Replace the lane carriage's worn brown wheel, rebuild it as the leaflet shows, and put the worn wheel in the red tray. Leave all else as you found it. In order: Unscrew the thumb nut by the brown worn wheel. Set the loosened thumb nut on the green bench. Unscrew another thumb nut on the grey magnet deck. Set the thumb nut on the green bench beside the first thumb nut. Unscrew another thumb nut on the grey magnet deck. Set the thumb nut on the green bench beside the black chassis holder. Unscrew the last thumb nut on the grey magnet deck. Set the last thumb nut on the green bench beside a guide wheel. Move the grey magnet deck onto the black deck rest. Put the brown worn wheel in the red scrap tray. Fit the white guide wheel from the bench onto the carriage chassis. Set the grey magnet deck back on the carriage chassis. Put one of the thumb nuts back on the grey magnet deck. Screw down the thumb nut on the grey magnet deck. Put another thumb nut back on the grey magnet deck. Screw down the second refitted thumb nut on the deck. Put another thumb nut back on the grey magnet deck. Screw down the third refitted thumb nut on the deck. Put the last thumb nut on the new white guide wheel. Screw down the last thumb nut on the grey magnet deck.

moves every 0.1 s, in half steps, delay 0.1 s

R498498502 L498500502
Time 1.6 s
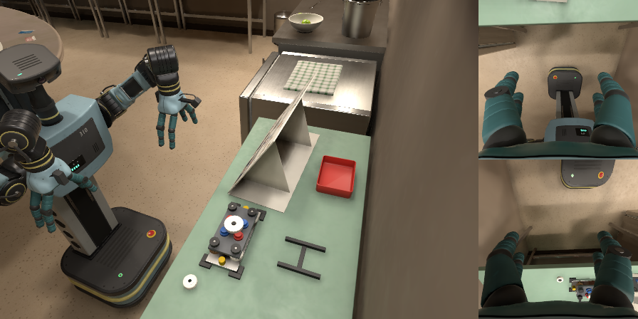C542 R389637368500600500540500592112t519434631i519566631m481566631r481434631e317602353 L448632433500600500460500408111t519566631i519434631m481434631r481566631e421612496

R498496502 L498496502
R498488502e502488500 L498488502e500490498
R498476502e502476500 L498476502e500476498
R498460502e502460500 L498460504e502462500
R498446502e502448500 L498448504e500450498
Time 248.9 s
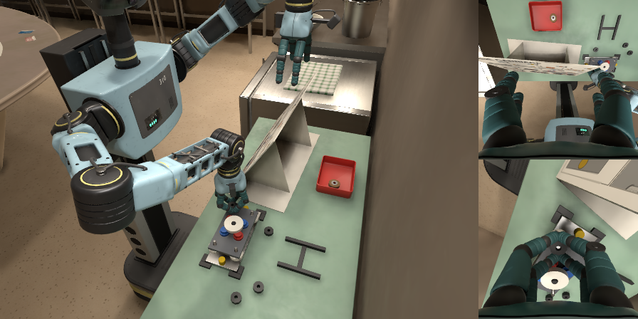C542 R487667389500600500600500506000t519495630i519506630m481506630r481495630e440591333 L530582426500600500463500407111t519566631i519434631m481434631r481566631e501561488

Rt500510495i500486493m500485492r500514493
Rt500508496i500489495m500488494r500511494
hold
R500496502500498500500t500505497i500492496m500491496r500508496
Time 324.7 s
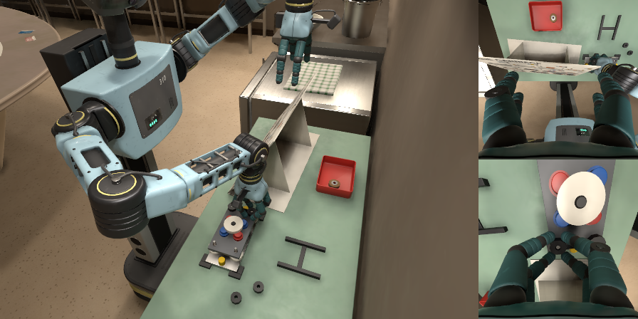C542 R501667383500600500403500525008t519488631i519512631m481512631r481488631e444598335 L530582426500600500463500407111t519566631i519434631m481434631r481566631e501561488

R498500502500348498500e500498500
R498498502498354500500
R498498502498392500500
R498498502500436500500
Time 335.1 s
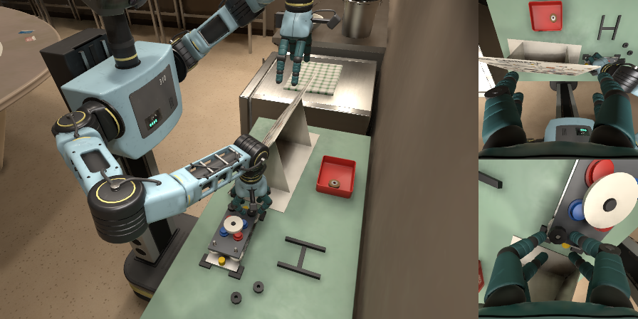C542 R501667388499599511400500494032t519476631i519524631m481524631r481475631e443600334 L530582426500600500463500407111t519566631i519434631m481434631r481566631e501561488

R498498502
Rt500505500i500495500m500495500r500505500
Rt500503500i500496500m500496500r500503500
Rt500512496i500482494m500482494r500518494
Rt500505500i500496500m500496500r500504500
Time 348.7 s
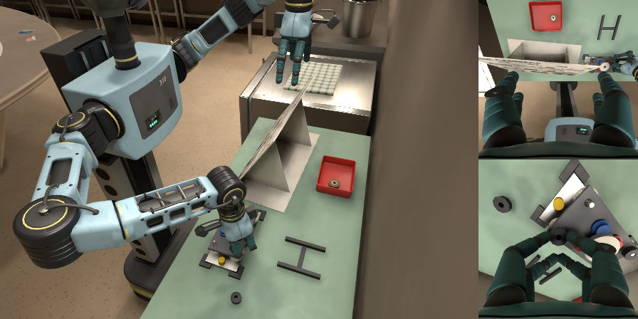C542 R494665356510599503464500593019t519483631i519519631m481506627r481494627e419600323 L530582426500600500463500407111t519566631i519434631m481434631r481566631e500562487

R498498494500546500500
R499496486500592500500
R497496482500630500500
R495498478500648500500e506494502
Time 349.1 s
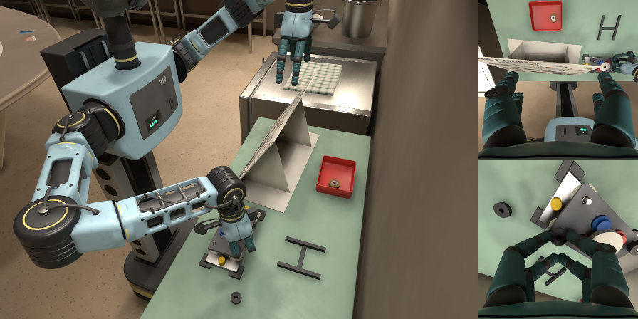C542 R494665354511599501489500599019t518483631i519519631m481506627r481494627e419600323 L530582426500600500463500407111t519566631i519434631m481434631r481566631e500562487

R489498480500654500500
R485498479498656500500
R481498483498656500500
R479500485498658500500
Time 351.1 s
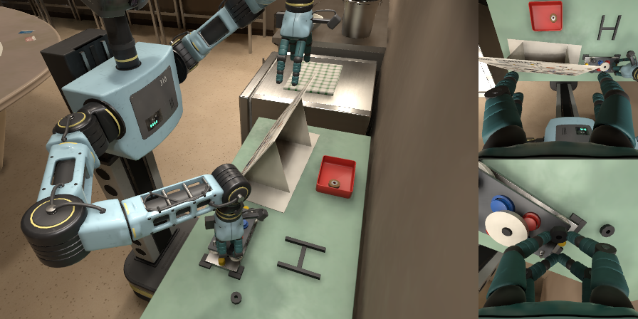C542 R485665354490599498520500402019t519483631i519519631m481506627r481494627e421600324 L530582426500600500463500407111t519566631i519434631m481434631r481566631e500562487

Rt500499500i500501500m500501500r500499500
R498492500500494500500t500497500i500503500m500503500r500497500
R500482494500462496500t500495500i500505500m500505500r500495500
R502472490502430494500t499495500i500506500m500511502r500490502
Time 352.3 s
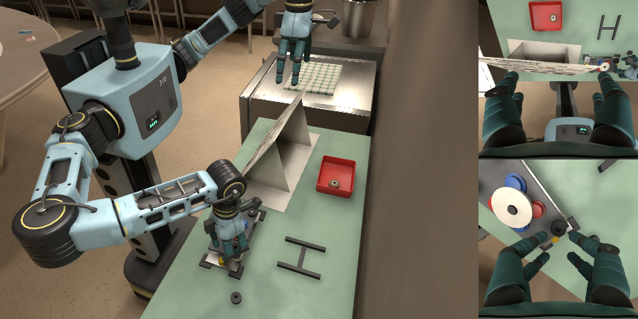C542 R485661352494600496552500415030t519477631i519523631m481523631r481478631e419600323 L530582426500600500463500407111t519566631i519434631m481434631r481566631e500562487

R508502508504410496500t500506498i500491498m500491498r500508498e504494502
R512502510506374496500t500505500i500495500m500495500r500505500e502498500
R514502510506356496500e502500500
R514502510506350498500i500497501m500497501r500503501e502500500
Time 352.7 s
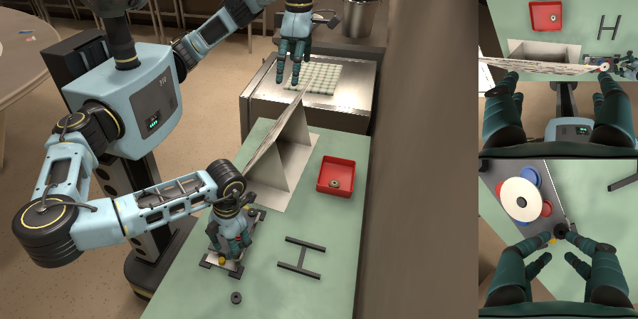C542 R487662353497600496584500446016t519484631i519516630m481516630r481484630e419599323 L530582426500600500463500407111t519566631i519434631m481434631r481566631e500562487

R514502510508346498500t500504500i500496500m500497500r500504500
R512502508506346500500t500505498i500493498m500493498r500507498
R508500508506346500500t500502500i500498500m500498500r500502500
R504500506504346500500t500504499i500494498m500494498r500506498
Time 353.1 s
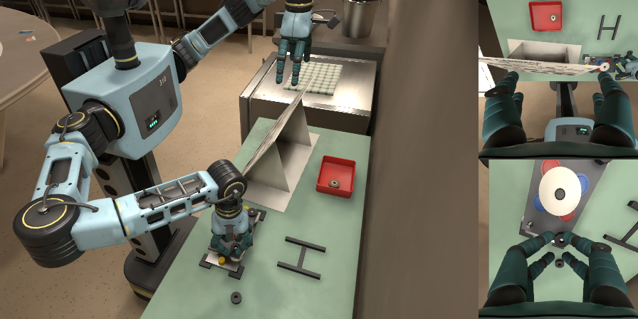C542 R489662354500600499597500523007t519488630i519511630m481512630r481488630e419600323 L530582426500600500463500407111t519566631i519434631m481434631r481566631e500562487

R502498504502344500500t500498501i500502501m500502501r500498501e506500502
R500500504500344500500t500499501i500501501m500501501r500499501
R500500502500344500500
R500500502500344500500
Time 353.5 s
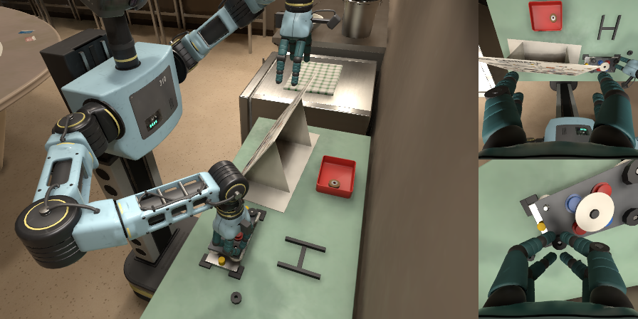C542 R489662354500600501549500587007t519488631i519511631m481511631r481489631e420600323 L530582426500600500463500407111t519566631i519434631m481434631r481566631e500562487

R500498502500344500500m500501500e506496502
R498500502498344500500
R498500502498346500500
R498502502500346500500
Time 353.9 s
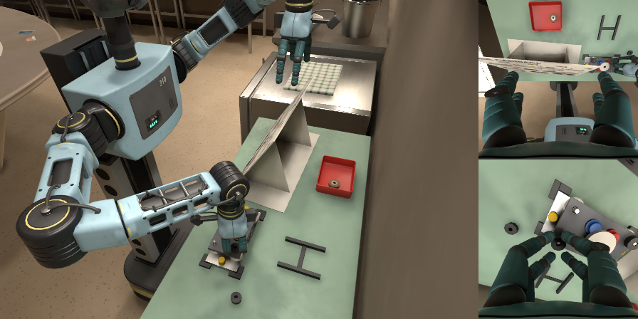C542 R490663354499600500470499595008t519488631i519512631m481512631r481488631e420600323 L530582426500600500463500407111t519566631i519434631m481434631r481566631e500562487

R498508502500346500500e502504500
R498512502500344500500e506502502
R498516502500344500500e502502500
R500516504500344498500e502506500
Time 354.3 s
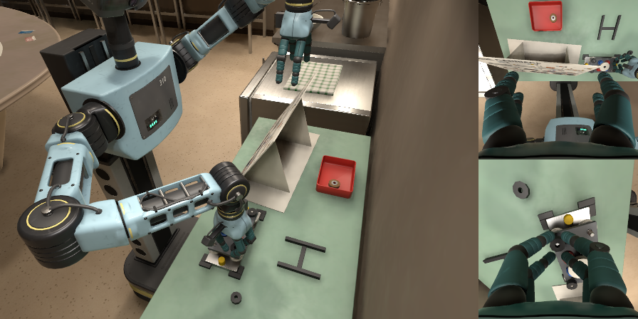C542 R489664354499600500410499543008t519488631i519512631m481512631r481488631e420601323 L530582426500600500463500407111t519566631i519434631m481434631r481566631e500562487

R498516502500352500500e506504502
R498512502500390500500
hold
hold
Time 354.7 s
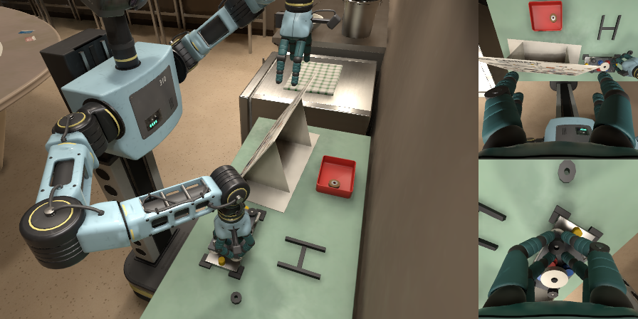C542 R489666354499600500404499473008t519488631i519512631m481512631r481488631e420601323 L530582426500600500463500407111t519566631i519434631m481434631r481566631e500562487

R498500502500490498500
hold
hold
R500498502500500500500
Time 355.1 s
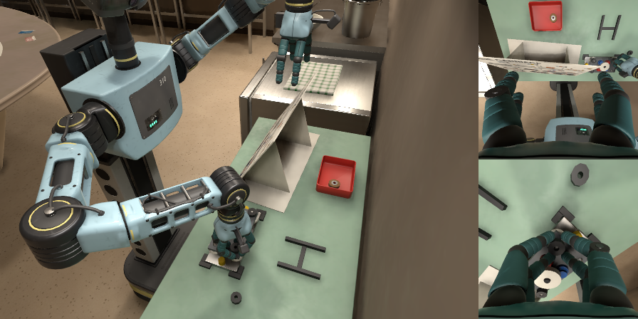C542 R489667354500600500406500465008t519488631i519512631m481512631r481488631e420601323 L530582426500600500463500407111t519566631i519434631m481434631r481566631e500562487

hold
hold
R498498502500512500500t500506500i500495500m500496500r500505500
R498498502500530500500
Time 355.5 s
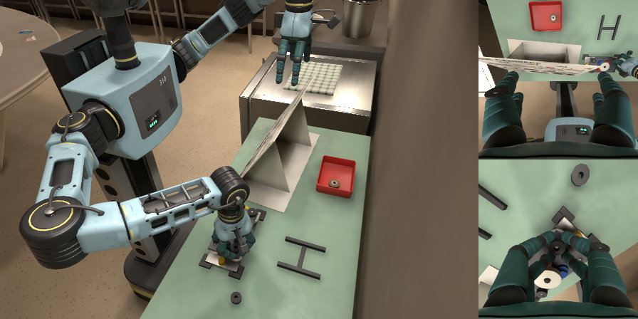C542 R490667354500600500406500466008t519488631i519512631m481512631r481488631e420601323 L530582426500600500463500407111t519566631i519434631m481434631r481566631e501562487

R498498502500568500500t500506500i500495500r500505500
R498500502500606500500t499505499i500495499m500496500r500499499
R498500502500634500500m500496500
R498500502500650500500i500497500m500496500e504500500
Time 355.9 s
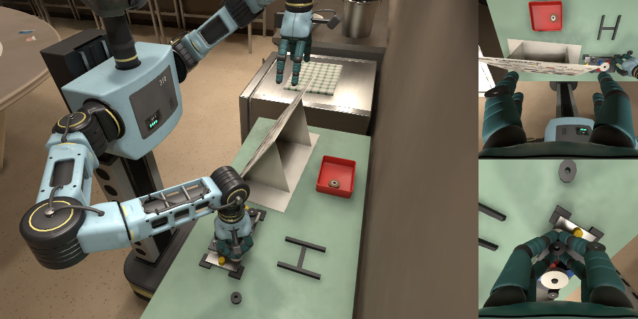C542 R490667354500600500400500501000t519493632i519507631m481508631r481491631e420602323 L530582426500600500463500407111t519566631i519434631m481434631r481566631e500562487

R500498502500654500500t500506497i500493497m500495497r500509497
R500498502498658500500t500511495i500486493m500488494r500516494
R500498502498658500500t500514493i500480489m500483490r500521491e506498502 Le500500498
R498498502500658500500t500514493
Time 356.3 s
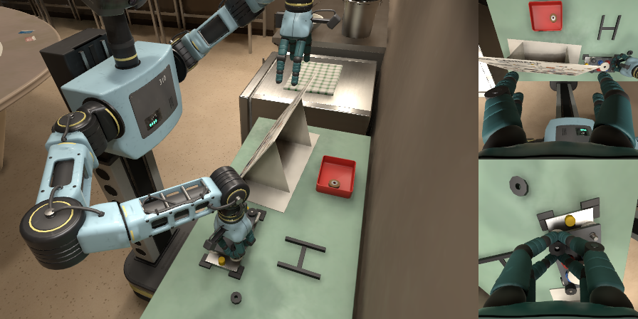C542 R490667354500600500432500573000t519494631i519506631m481506630r481494630e420602323 L530582426500600500463500407111t519566631i519434631m481434631r481566631e501561488

R498498502500658500500
R498498502500658500500r500517491e504500500
R498498502500658500500
R498498502500658500500
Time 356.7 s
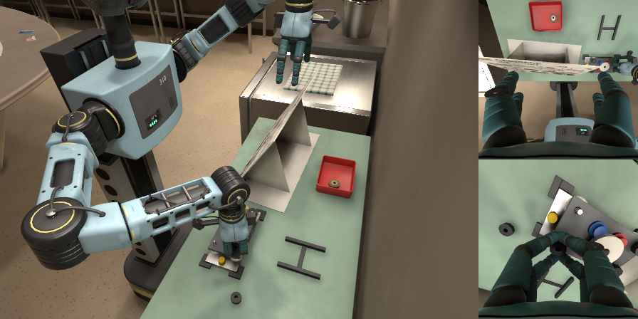C542 R490667354500600500509500600000t519495631i519505631m481506630r481495630e421602323 L530582426500600500463500407111t519566631i519434631m481434631r481566631e501561488

R498498502500658500500e504500500
R498498502500658500500
R498498502500658500500
R498498502500658500500e504500500
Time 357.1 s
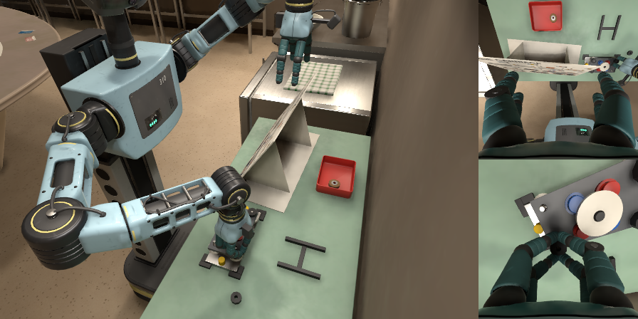C542 R490667354500600500580500560000t519495631i519505631m481506630r481495630e421602324 L530582426500600500463500407111t519566631i519434631m481434631r481566631e501561488

R498498502500658500500
R498498502500658500500
R498498502500658500500e504498500
R498498502498658500500
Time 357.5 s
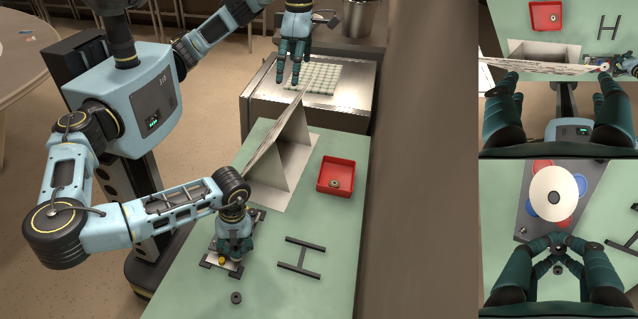C542 R490667354499600500598501481000t519495631i519505631m481506630r481495630e421602323 L530582426500600500463500407111t519566631i519434631m481434631r481566631e501561488

R498496502498658500500
R498498502498658500500
R498498502500658498500e502500500
R498498502500658498500
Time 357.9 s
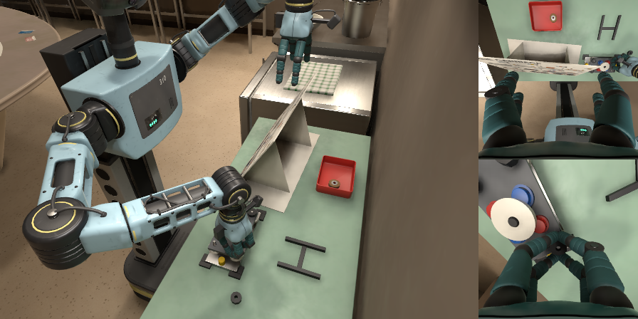C542 R490667354499600500552500415000t519495631i519505631m481506630r481495630e421602324 L530582426500600500463500407111t519566631i519434631m481434631r481566631e501561488

R500496502500658498500
R500496502500658500500
R500496502498658500500e506500500
R500496504498650500500
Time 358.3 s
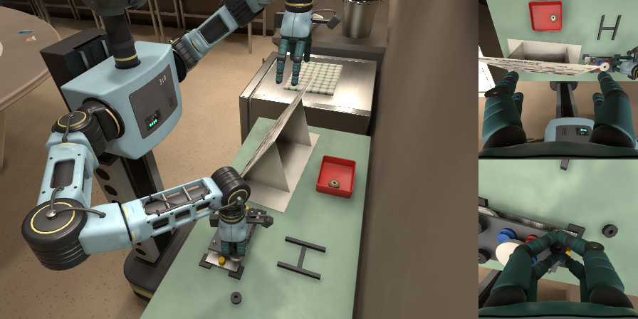C542 R490667354500600500472500404000t519495631i519505631m481506630r481495630e421603323 L530582426500600500463500407111t519566631i519434631m481434631r481566631e501561488

R500496504498612500500
R498498504500566500500
R498498502500530500500
hold
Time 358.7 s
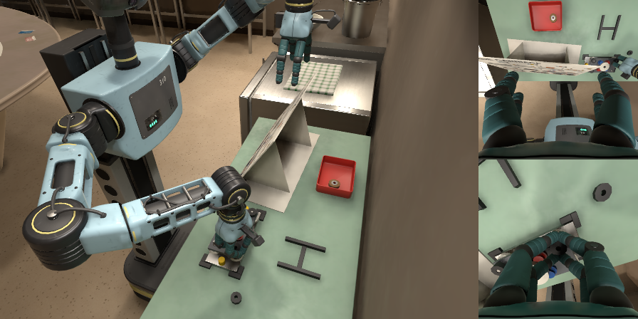C542 R490667354500600500424500435000t519495631i519505631m481506630r481495630e421603324 L530582426500600500463500407111t519566631i519434631m481434631r481566631e500561488

Rt500512494i500484491m500486492r500514492
Rt500510495i500487493m500489494r500511494
R500496504500498500500t500507497i500491495m500492496r500508496
R500496504500484500500t500502499i500497499m500498499r500502500
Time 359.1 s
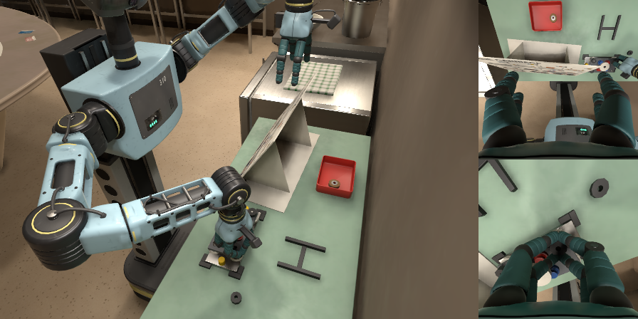C542 R490667354500600500422500437000t519495631i519506631m481507630r481495630e421603324 L530582426500600500463500407111t519566631i519434631m481434631r481566631e500561488

R498496502500464500500t500493500i500506500m500506501r500492501
R498498502500424500500m500505501r500493501e504496498
R498498502500386500500i500505500m500504500
R498498502500358500500m500502500
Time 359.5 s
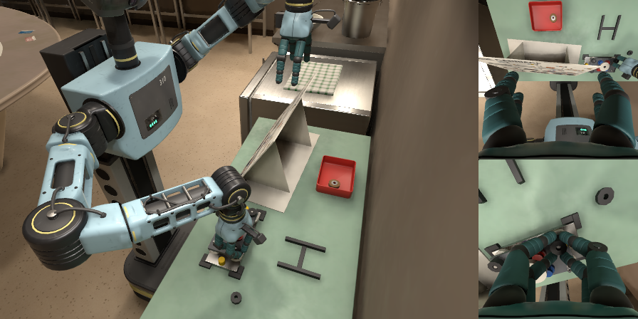C542 R490667355500600500446500416006t519488631i519511631m481511631r481489631e421602324 L530582426500600500463500407111t519566631i519434631m481434631r481566631e500562488

R500498502500344500500e504498498
R498498502500338500500
R498500502500336500500
R498500502500334500500e502498498
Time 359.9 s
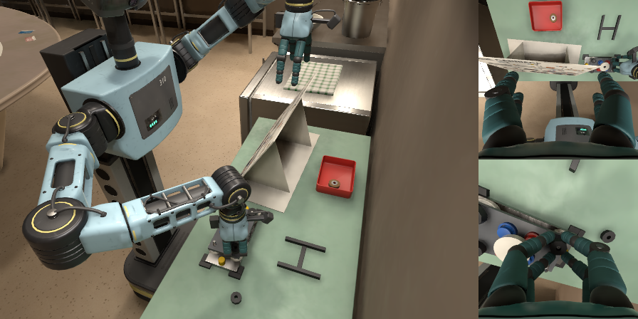C542 R490667355500600500526500403008t519488631i519512631m481512631r481488631e421602324 L530582426500600500463500407111t519566631i519434631m481434631r481566631e500562487

R500500502500334500500
R500498502500334500500
R500498502500336500500e504498498
R498498502500336500500
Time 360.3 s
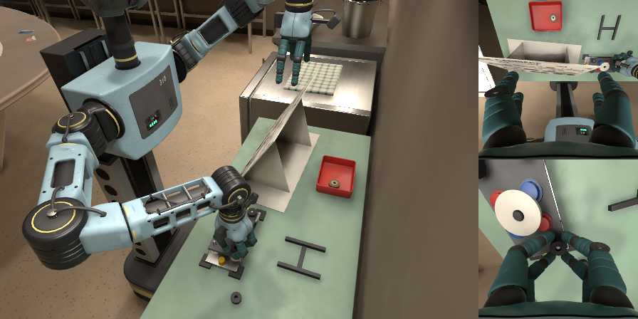C542 R490667355500600500591500458008t519488631i519512631m481512631r481488631e421602324 L530582426500600500463500407111t519566631i519434631m481434631r481566631e500561488

R498498502500336500500
R498498502500334500500e504498500
R500498502500334500500
R500498502500334502500
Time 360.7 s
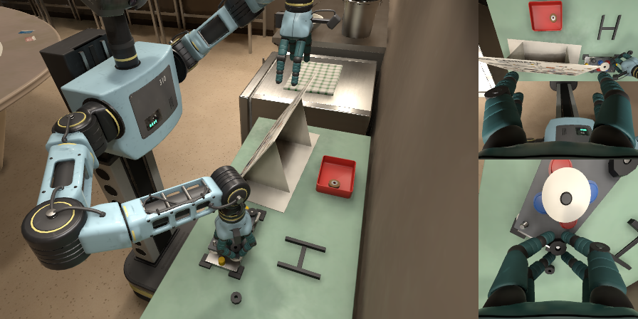C542 R490667355500600500591500542008t519488631i519512631m481512631r481488631e421602323 L530582426500600500463500407111t519566631i519434631m481434631r481566631e501561488

R500498502500336500500e506498500
R498500502500336500500
R498500502500336500500
R498498502500334500500
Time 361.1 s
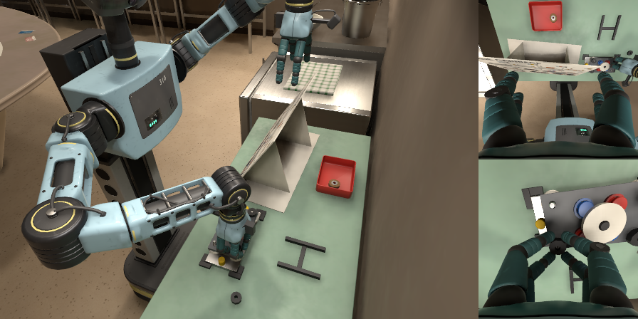C542 R490667354500600500526500597008t519488631i519512631m481512631r481488631e421602323 L530582426500600500463500407111t519566631i519434631m481434631r481566631e501561488

R498498502500334500500e506498500
R498498502500334500500
R498498502500336500500
R498498502500336500500e504496502 Le498502496
